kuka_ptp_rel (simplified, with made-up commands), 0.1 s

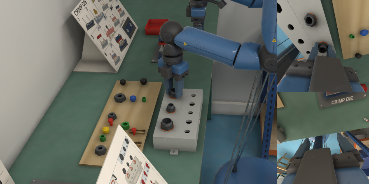R joints -14 -16 130 0 -114 14, 315 -159 130, 0 0 -100, 0 -100 0, 94. L joints -14 -8 111 0 -102 73, 372 142 60, 0 0 -100, 86 -51 0, 31. Torso joints 810. Base. Camera 181 1307 857, 22 -80 -55, -97 -21 -8

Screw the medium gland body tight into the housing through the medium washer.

L: PTP_REL {A1 0.00, A2 -0.03, A3 0.02, A4 0.00, A5 0.06, A6 -13.04}
L: GRIP(0.3)
